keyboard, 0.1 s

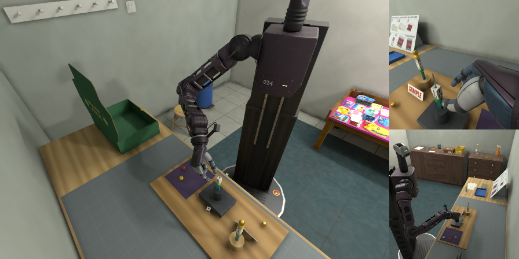R 46 575 420, 53 72 -44, -59 -5 -80, 16, tips 13 19 104, 13 60 105, 5 35 60, -9 35 52, -18 33 47. Base. Camera 727, -1 65 76, 100 2 0

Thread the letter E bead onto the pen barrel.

> a2 f5 s2 q4 j1
